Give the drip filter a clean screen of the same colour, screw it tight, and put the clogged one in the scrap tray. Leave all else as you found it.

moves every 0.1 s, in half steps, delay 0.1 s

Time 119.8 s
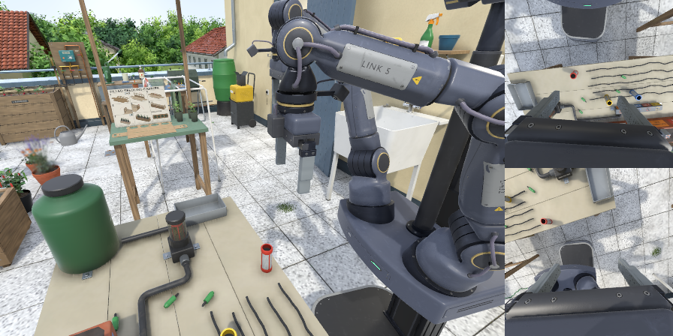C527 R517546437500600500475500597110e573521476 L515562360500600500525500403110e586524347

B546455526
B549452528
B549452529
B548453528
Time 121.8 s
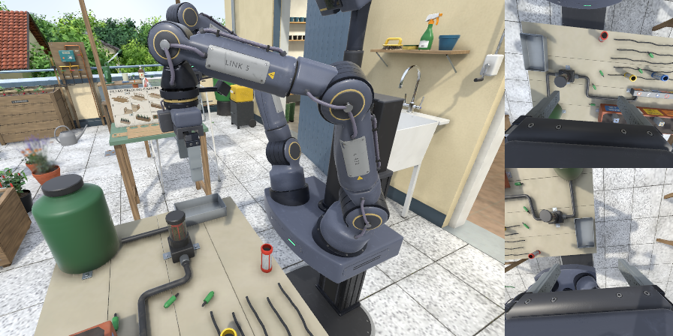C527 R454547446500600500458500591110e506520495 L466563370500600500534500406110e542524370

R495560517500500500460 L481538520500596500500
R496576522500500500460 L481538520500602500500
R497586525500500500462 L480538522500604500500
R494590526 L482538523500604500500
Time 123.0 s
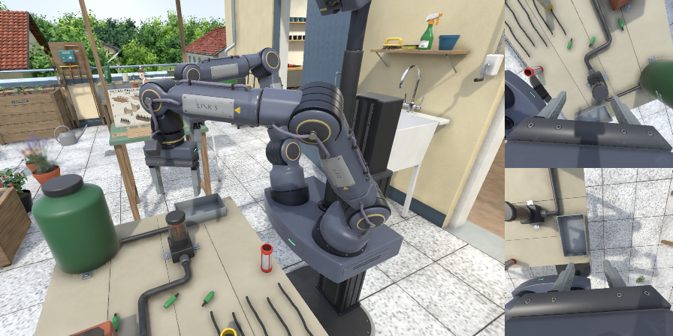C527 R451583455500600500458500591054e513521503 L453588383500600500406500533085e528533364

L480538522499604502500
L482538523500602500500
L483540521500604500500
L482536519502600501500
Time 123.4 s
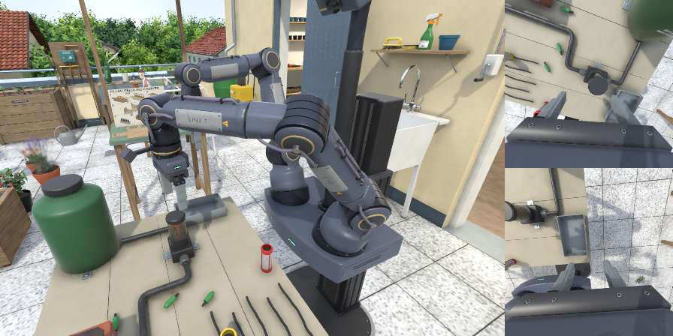C527 R451583455500600500458500591054e513521503 L448597388500600499454501589085e522539362

L484530517502586501500
L488524514500566500500
L494516510500546500500
L496510505500528500500
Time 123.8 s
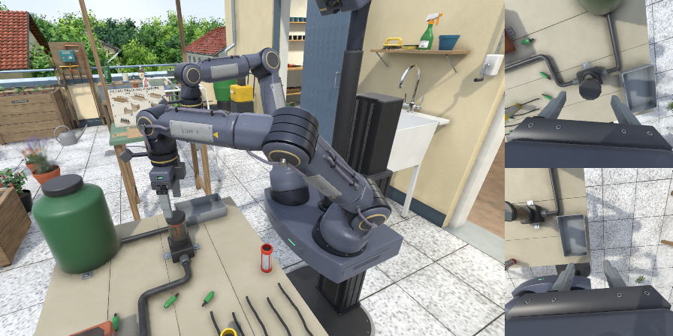C527 R451583455500600500458500591054e513521503 L445602391501600500504500600085e517543361

L499504502499516502500
hold
L503498499500502500500
hold
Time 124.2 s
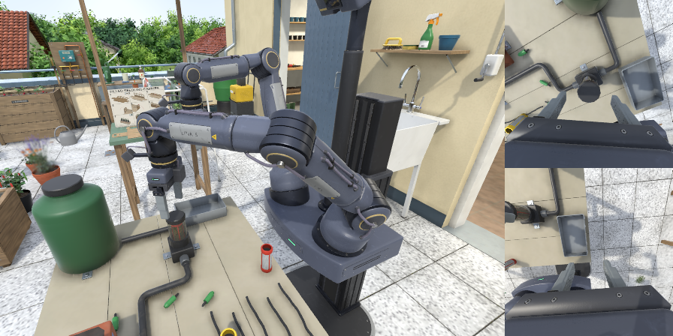C527 R451583455500600500458500591054e513521503 L445603392500600500511500599085e517544361

hold
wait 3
R504498500 L504496500
hold
L504498500
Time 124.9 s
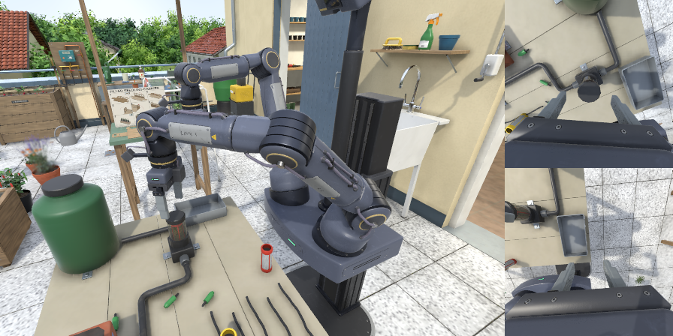C527 R451583455500600500458500591054e513521503 L445603391500600500511500599085e517544361

hold
R503498499
L502502501500500500487
L504520501
L506542500
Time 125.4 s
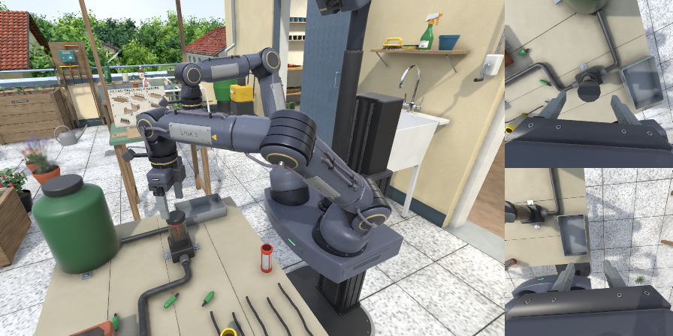C527 R451583455500600500458500591054e513521503 L445604392500600500511500599085e517544361

L504554500
L503556499
L502548501
L504538501
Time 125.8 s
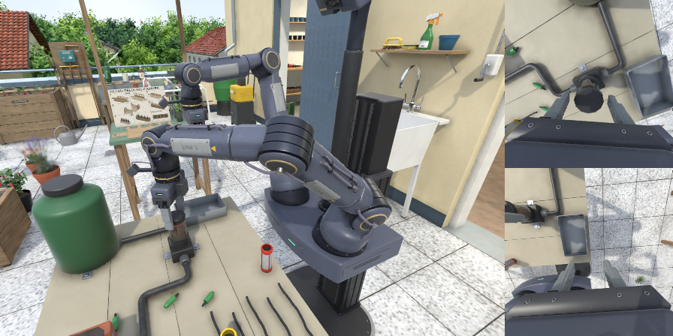C527 R451583455500600500458500591054e513521503 L445616392501600500511500599072e516546359

L504518500
L503504499
hold
L502500501500500500467
hold
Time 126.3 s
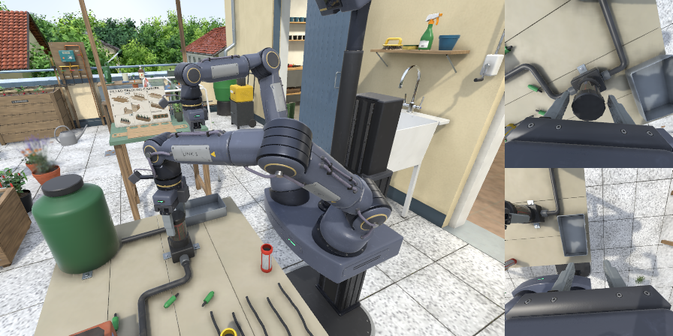C527 R451583455500600500458500591054e513521503 L445618392500600500511500599072e515547359

L503498499
hold
hold
hold
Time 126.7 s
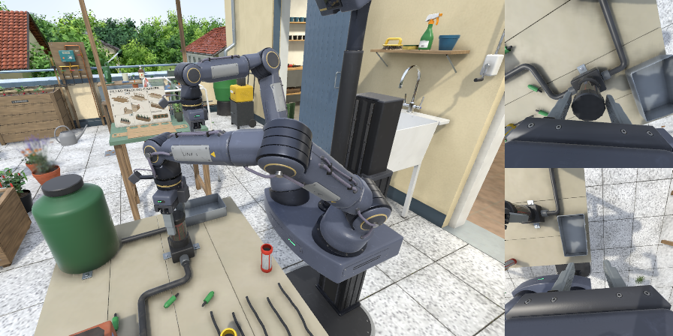C527 R451583455500600500458500591054e513521503 L445618392500600500511500599051e515547359

hold
hold
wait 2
L502498501501472503500
L502498501501440503500
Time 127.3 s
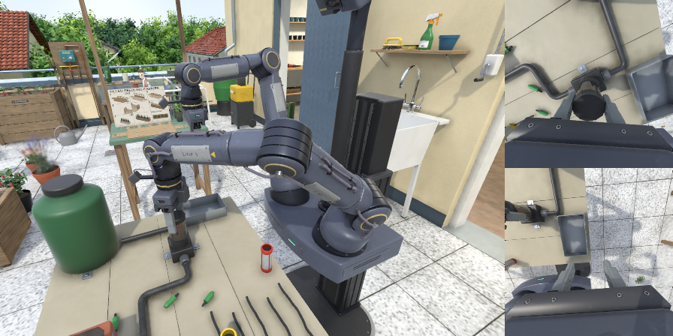C527 R451583455500600500458500591054e513521503 L445618392500600500506500600051e515547359

L502498501499408502500
L502498501499392502500
L502498501499386502500
L502498501499386502500
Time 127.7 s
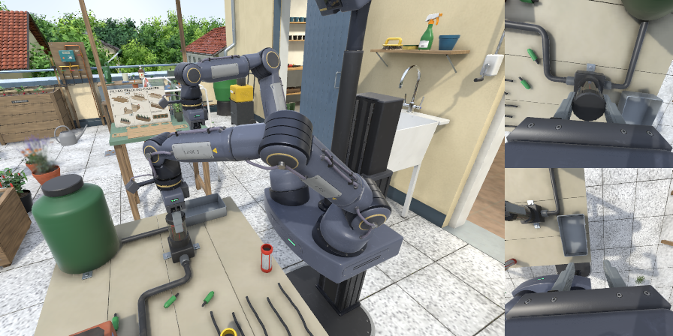C527 R451583455500600500458500591054e513521503 L445618392501600500438500579051e516543363

L502498501499384502500
L503498499499386502500
L503498499499386502500
L503496499499384502500
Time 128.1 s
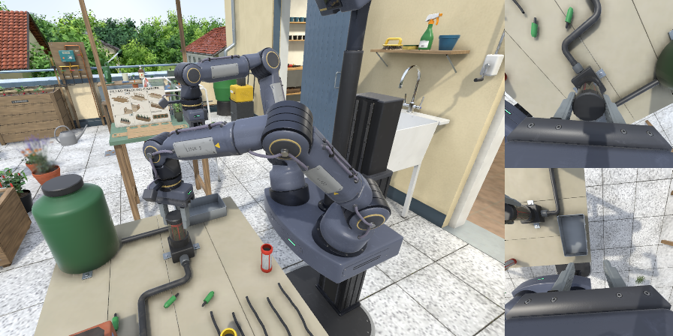C527 R451583455500600500458500591054e513521503 L445618392500600500400500507051e518540368

L503496499498384499500
L503496499498384499500
L503496499498386499500
L503496499498388499500
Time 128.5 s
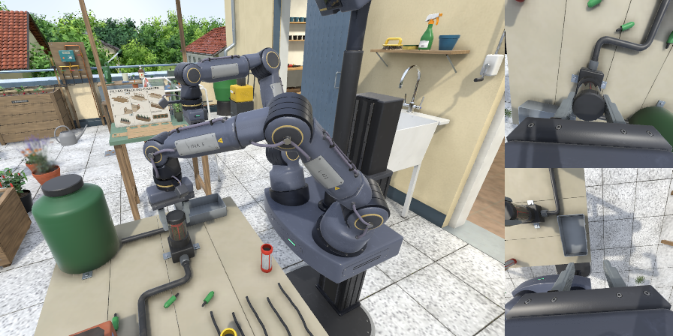C527 R451583455500600500458500591054e513521503 L445618392500600500429500430051e519538373

L504496500498386499500
L504496500498386499500
L504496500498386499500
L504496500500384500500
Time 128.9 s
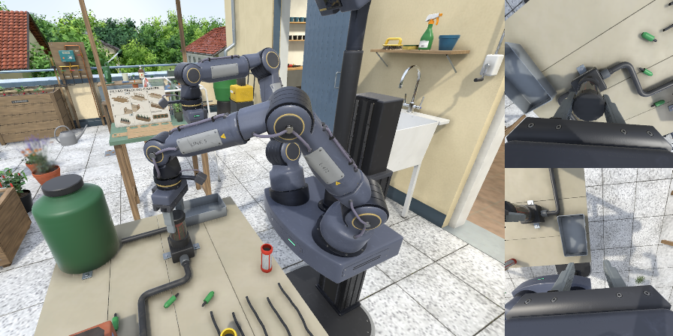C527 R451583455500600500458500591054e513521503 L445618392499600500504500400051e520536379

L504496500500386500500
L504496501501386498500
L504496501501384498500
L504496501500384500500
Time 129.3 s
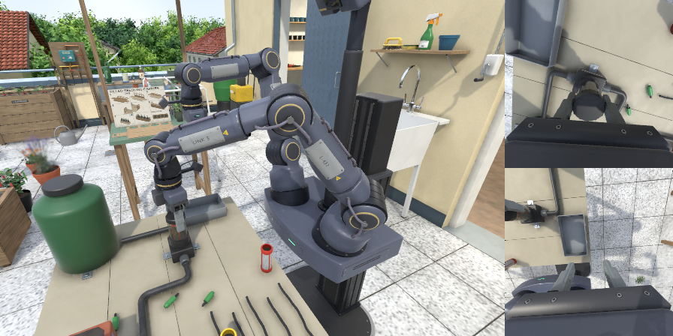C527 R451583455500600500458500591054e513521503 L445618391499600500577500436051e520535386

L504496501500386500500
L504494501501386498500
L504494501500386500500
L504494501500386500500
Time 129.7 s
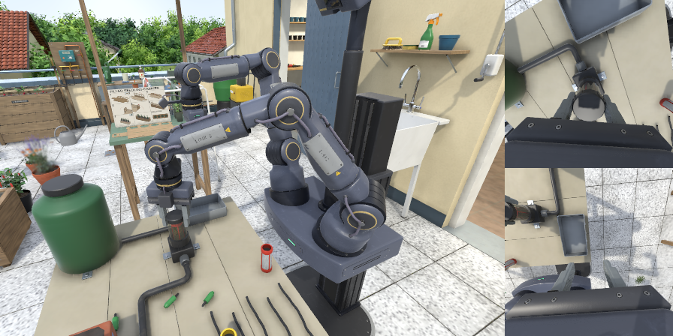C527 R451583455500600500458500591054e513521503 L445618391500600500599500513051e520534393

L504494501500386500500
L502494501500386500500
L502494501500384500500
L502494501500386500500
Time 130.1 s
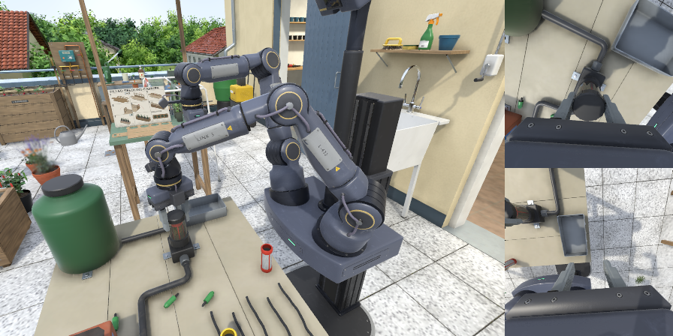C527 R451583455500600500458500591054e513521503 L445618391500600500558500582051e520535400

L502494501502392501500
L502494501500410500500
L502494501500446500500
hold
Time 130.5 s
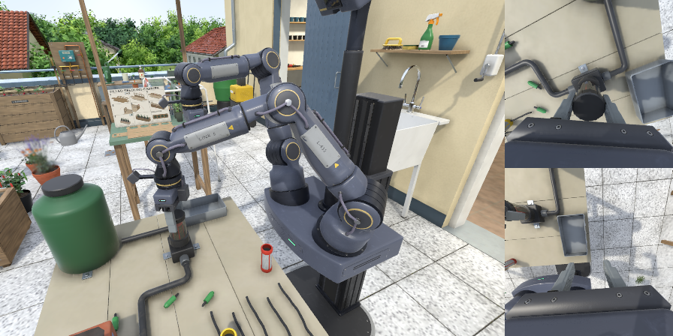C527 R451583455500600500458500591054e513521503 L445618392500600500498500600051e519537405

hold
hold
L503498499500500500500
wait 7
L503498499500500500512
hold
hold
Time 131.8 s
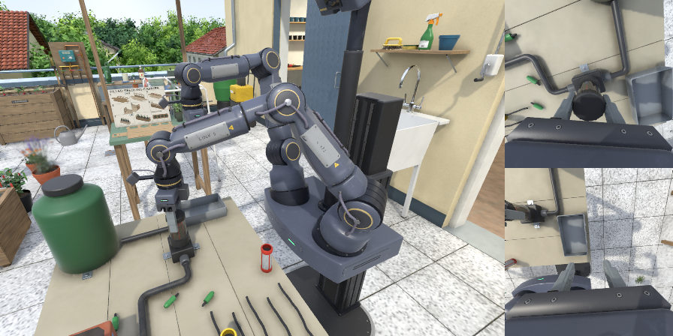C527 R451583455500600500458500591054e513521503 L445618392500600500497500600051e519537405

hold
hold
hold
L502498501500508500500
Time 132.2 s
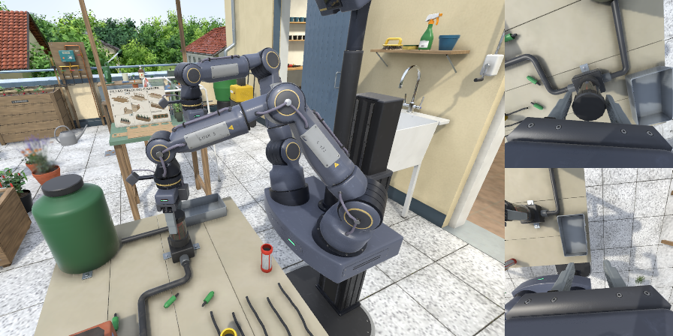C527 R451583455500600500458500591054e513521503 L445618391500600500497500600063e519537405

L502498501500540500500
L502496501502576501500
L503496499502600501500
L503496497500610500500
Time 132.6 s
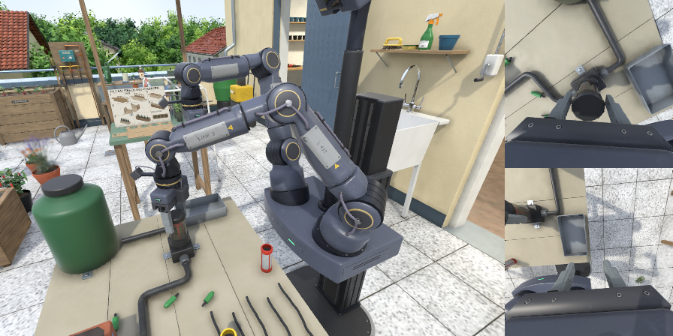C527 R451583455500600500458500591054e513521503 L445617392500600500542500591063e520536401

L503498499500614500500
L502498501500614500500
L503500499500616500500
L503498499502616501500
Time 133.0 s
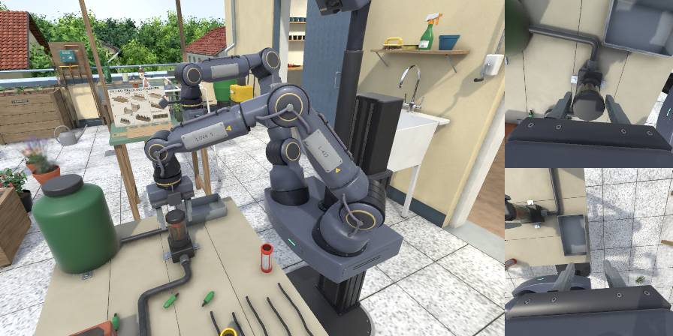C527 R451583455500600500458500591054e513521503 L445617392500600499595500530063e520535394

L503498499502614501500
L503500499500614500500
L503500499500614500500
L503498499500614500500
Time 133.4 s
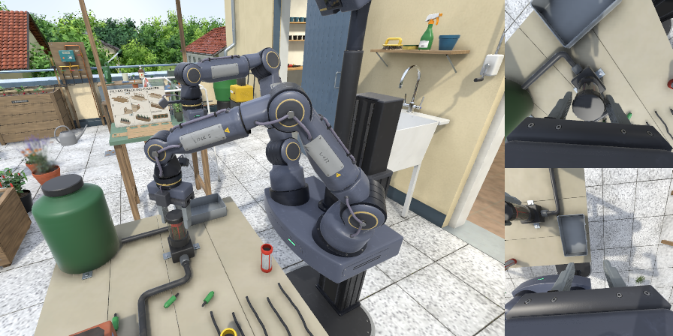C527 R451583455500600500458500591054e513521503 L445617392500600500586500449063e520535386

L503498499500614500500
L502500501500616500500
L502500501500614500500
L503498499500614500500
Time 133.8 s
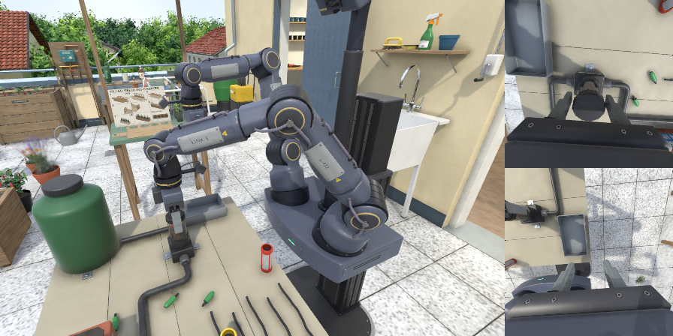C527 R451583455500600500458500591054e513521503 L445617392500600500522500402063e519536380

L503498499500616500500
L503498499500616500500
L502500501500616500500
L503500499500616500500
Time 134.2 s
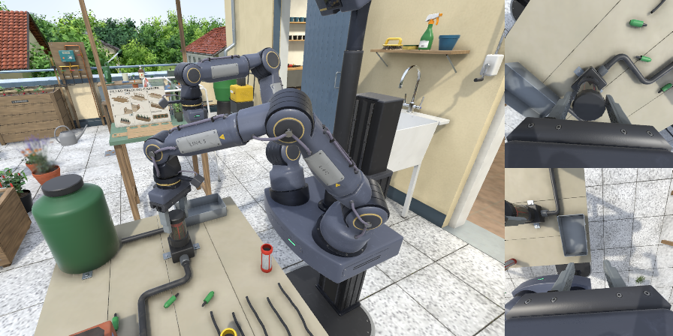C527 R451583455500600500458500591054e513521503 L445617392500600500441500419063e519537374

L503500499500614500500
L503498499500616500500
L502498501500614500500
L502500501500612500500
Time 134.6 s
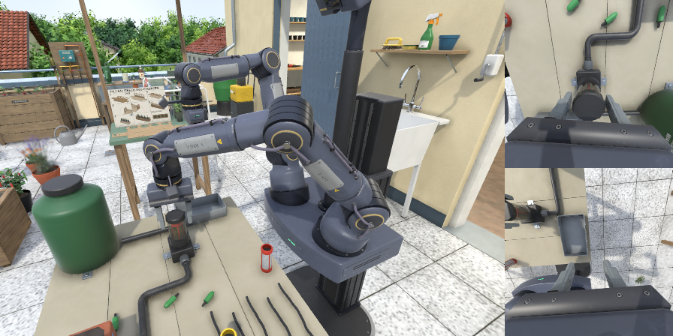C527 R451583455500600500458500591054e513521503 L445617392500600500401500490063e518540368

L503500499500612500500
L503500499500614500500
L503498499500614500500
L502498501500614500500
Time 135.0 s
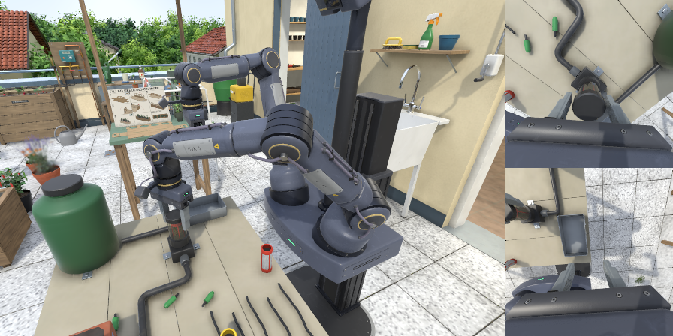C527 R451583455500600500458500591054e513521503 L445618392500600500425500566063e517543364

L502498501500616500500
L502500501500610500500
L503500499500596500500
L503500499502572501500
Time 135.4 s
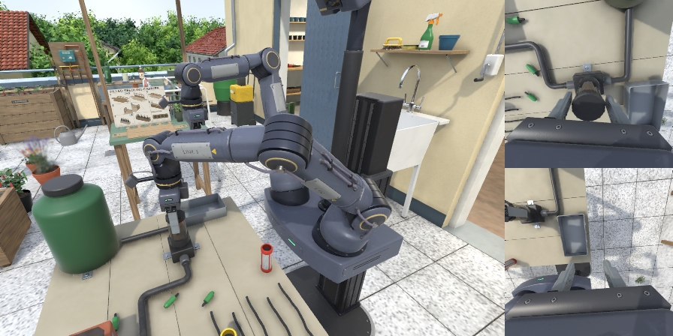C527 R451583455500600500458500591054e513521503 L445618392500600500493500600063e516546360

L503498499502542501500
hold
hold
L502498501500500500476
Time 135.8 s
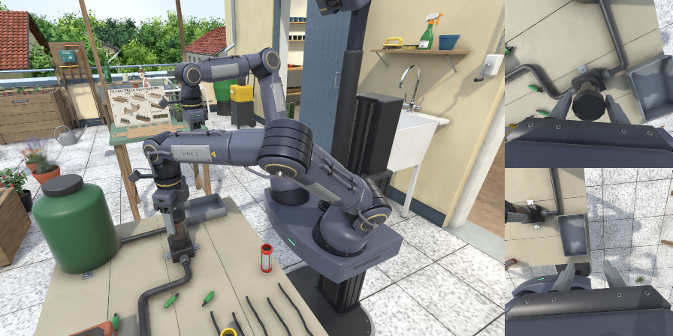C527 R451583455500600500458500591054e513521503 L445618392500600500512500599063e515547358

hold
hold
hold
hold
hold
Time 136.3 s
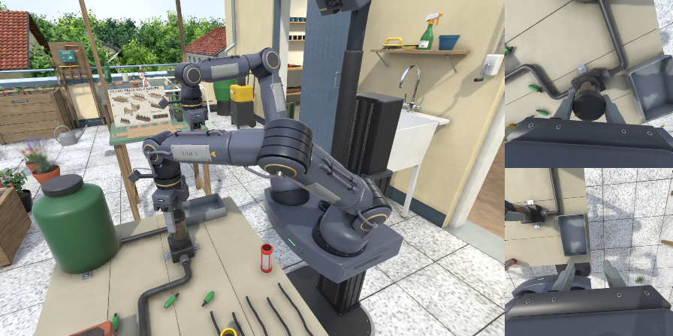C527 R451583455500600500458500591054e513521503 L445618392500600500512500599051e515547358

L503500499500492500500
L503500499500468500500
L504500500500438500500
L504498500500410500500
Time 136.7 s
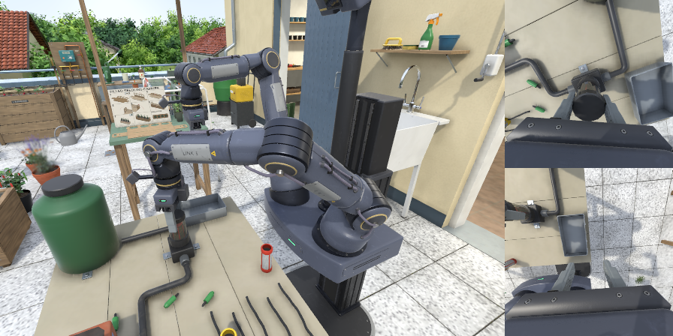C527 R451583455500600500458500591054e513521503 L445618392500600500489500599051e516546360

L504498501500394500500
L504498501500388500500
L504498501500386500500
L504498501500384500500
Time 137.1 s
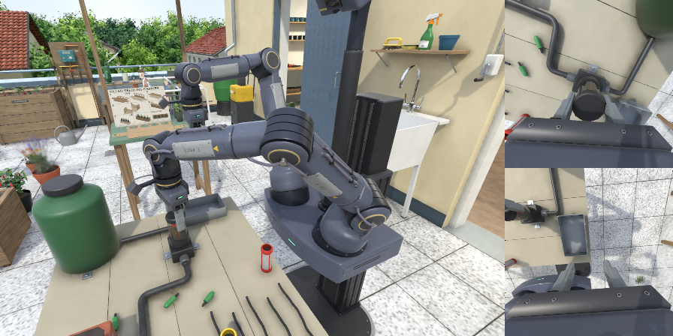C527 R451583455500600500458500591054e513521503 L445617392500600500422500563051e517542364

L504498501500384500500
L502498501500386500500
L502498501500384500500
L502498501500382500500
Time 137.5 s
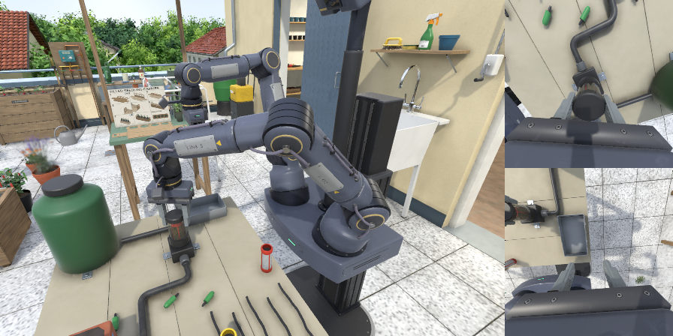C527 R451583455500600500458500591054e513521503 L445617392500600500401500484051e518539369

L502498501500384500500
L502498501500384500500
L502498501500384500500
L502496501500386500500
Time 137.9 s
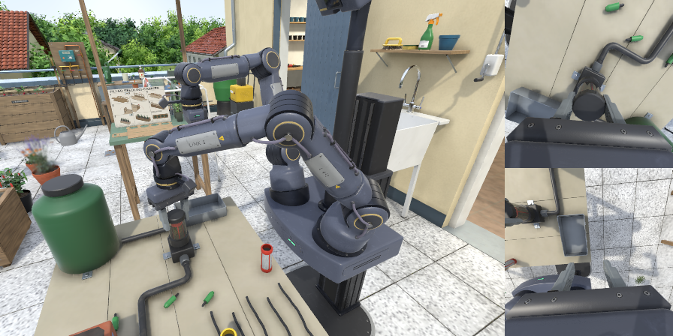C527 R451583455500600500458500591054e513521503 L445617392500600500446500416051e519537375

L502496501500386500500
L502496501500386500500
L502496501500384500500
L502496501500384500500
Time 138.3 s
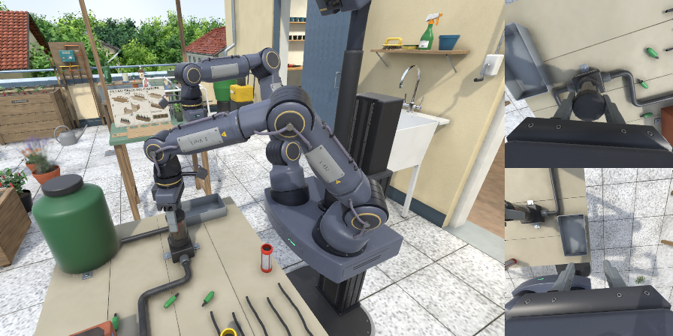C527 R451583455500600500458500591054e513521503 L445617392500600500527500404051e520535381

L502496501500388500500
L502496501500384500500
L502496501500384500500
L502496501500384500500
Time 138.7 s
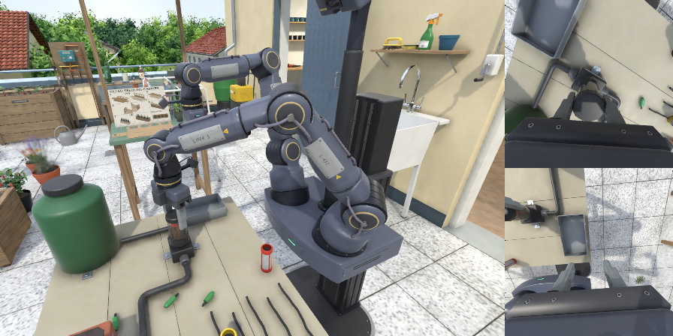C527 R451583455500600500458500591054e513521503 L445617392500600500589500454051e520535387

L503496499500384500500
L503496499500384500500
L503496499500386500500
L503496499500384500500
